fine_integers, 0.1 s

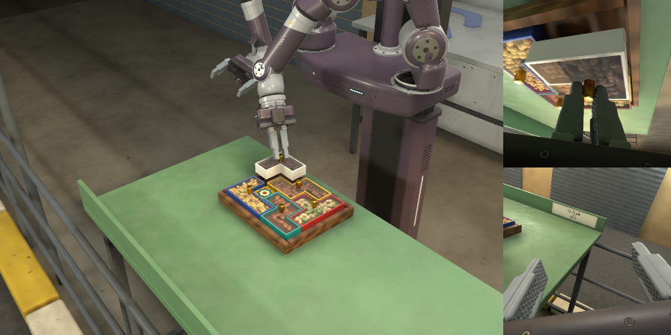R 289 -329 157, 94 32 -7, 32 -85 41, 94. L 386 34 102, 26 53 -81, -90 44 0, 14. Base. Camera 1138 909 818, -50 -67 -55, -79 62 -3
28948,-32928,15704,20958,8241,20986,9400,38603,3385,10211,-13555,21882,4437,1367,0,0,0

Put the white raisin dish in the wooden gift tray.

28945,-32896,15713,20941,8253,20981,9400,38575,3347,9946,-13635,21723,4402,47,-6,-10,-1
